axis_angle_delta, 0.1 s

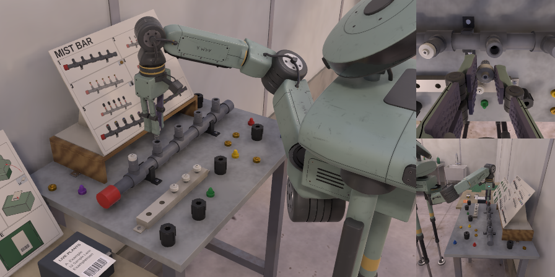R 685 -27 160, -1 1 -100, 0 -100 -1, 20. Base. Camera -32 819 798, 46 -71 -53, -84 -55 0

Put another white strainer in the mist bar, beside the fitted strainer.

position: 1.3 -1.4 -0.4; rotation: -0.53 -0.84 0.07 0.6; gripper: 1.0
